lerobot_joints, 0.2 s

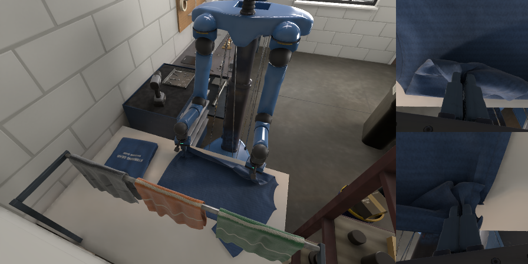R joints -1 13 93 -1 -113 168, 487 -211 886, -12 -3 -99, 22 -97 0, 5. L joints 3 21 89 -1 -113 167, 544 239 924, -6 1 -100, -18 -98 0, 7. Torso joints 736. Base. Camera 1180 174 1902, -63 -26 -74, -36 93 -2
{"right_j1.pos": -1.4, "right_j2.pos": 13.0, "right_j3.pos": 93.2, "right_j4.pos": -1.5, "right_j5.pos": -113.0, "right_j6.pos": 168.0, "right_grip.pos": 5, "left_j1.pos": 2.6, "left_j2.pos": 21.1, "left_j3.pos": 88.6, "left_j4.pos": -0.7, "left_j5.pos": -112.9, "left_j6.pos": 166.9, "left_grip.pos": 8, "t1.pos": 736.0, "forward.pos": 0.0, "left.pos": 0.0, "turn_left.pos": 0.0}

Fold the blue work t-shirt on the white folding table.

{"right_j1.pos": -1.5, "right_j2.pos": 15.5, "right_j3.pos": 88.5, "right_j4.pos": -2.0, "right_j5.pos": -113.6, "right_j6.pos": 167.4, "right_grip.pos": 2, "left_j1.pos": 2.2, "left_j2.pos": 25.9, "left_j3.pos": 78.8, "left_j4.pos": -1.7, "left_j5.pos": -111.8, "left_j6.pos": 167.0, "left_grip.pos": 9, "t1.pos": 736.1, "forward.pos": 0.0, "left.pos": 0.1, "turn_left.pos": 0.0}
